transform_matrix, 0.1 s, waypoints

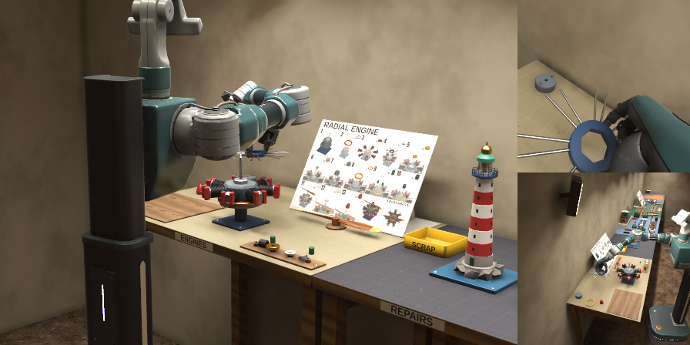R 712 105 963, 3 17 -99, 98 -17 0, 44, tips 15 6 125, 15 85 125, 6 44 64, -10 41 57, -22 41 52. Base. Camera -1358 -1100 1433, 84 49 -22, 50 -86 0
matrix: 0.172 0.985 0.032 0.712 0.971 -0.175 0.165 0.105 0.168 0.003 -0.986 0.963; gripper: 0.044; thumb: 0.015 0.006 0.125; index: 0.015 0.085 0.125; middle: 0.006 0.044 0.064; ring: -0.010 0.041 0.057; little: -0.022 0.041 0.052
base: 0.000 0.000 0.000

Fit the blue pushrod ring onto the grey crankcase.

matrix: 0.208 0.978 0.027 0.648 0.965 -0.209 0.159 0.081 0.161 -0.007 -0.987 1.020; gripper: 0.029; thumb: 0.016 0.027 0.124; index: 0.017 0.065 0.124; middle: 0.006 0.045 0.063; little: -0.021 0.042 0.051
